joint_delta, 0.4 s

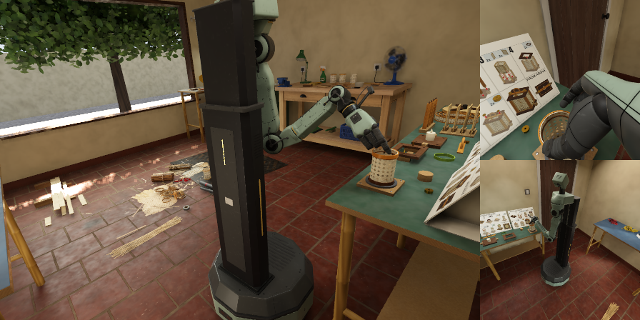R joints 68 2 131 -36 -92 89, 153 -502 163, 26 -60 -76, -92 -38 -1, 47, tips 19 11 149, 19 101 150, 8 53 90, -13 48 79. Torso joints 610. Base. Camera -828 -713 499, 67 64 -37, 67 -74 -8

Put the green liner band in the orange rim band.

R448566431478489522501t500500500i500500500m500500500r500500500 B500500500
